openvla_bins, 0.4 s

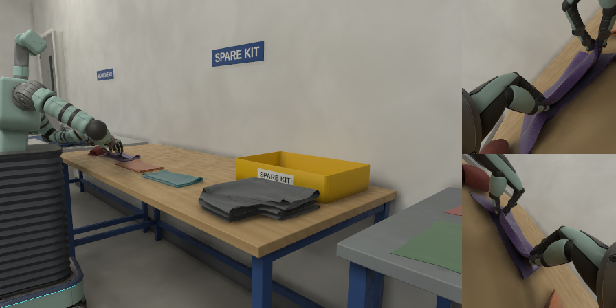R -636 -9 1916, 14 80 59, 26 -60 76, 0, tips 12 30 106, 18 43 106, 3 43 108. L -726 -16 2017, 39 82 43, -69 56 -45, 0, tips 13 -30 105, 16 -43 106, 5 -41 107. Base. Camera 349, 0 -99 -16

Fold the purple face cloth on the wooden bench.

126 128 123 133 138 128 0 128 128 128 128 128 128 128 128 128 124 126 124 135 129 121 0 128 128 128 128 128 128 128 128 128 128 128 128
